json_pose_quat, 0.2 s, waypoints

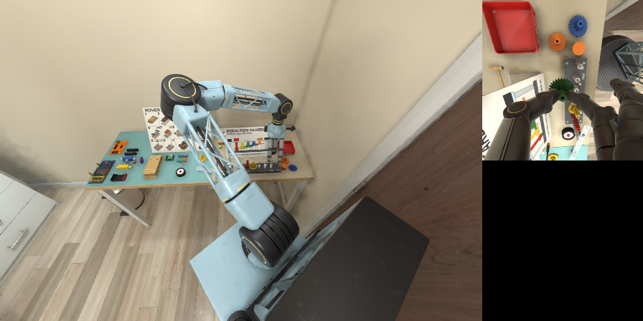R 409 -423 943, -4 4 -100, -76 65 5, 9, tips 0 -18 175, 30 95 176, 0 15 178, -30 96 176. Base. Camera 0 154 1634, 50 -41 -77, -63 -78 0
{"arm": {"position": [0.409, -0.423, 0.943], "rotation": [0.011, 0.417, -0.908, -0.025], "gripper": 0.009, "thumb": [0.000, -0.018, 0.175], "index": [0.030, 0.095, 0.176], "middle": [0.000, 0.015, 0.178], "ring": [-0.030, 0.096, 0.176]}, "base": [0.000, 0.000, 0.000]}

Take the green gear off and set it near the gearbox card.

{"arm": {"position": [0.427, -0.513, 0.931], "rotation": [0.012, 0.392, -0.920, -0.019], "gripper": 0.000, "thumb": [0.000, -0.004, 0.169], "index": [0.030, 0.094, 0.176], "middle": [0.000, -0.007, 0.168], "ring": [-0.030, 0.094, 0.176]}, "base": [0.000, 0.000, 0.001]}
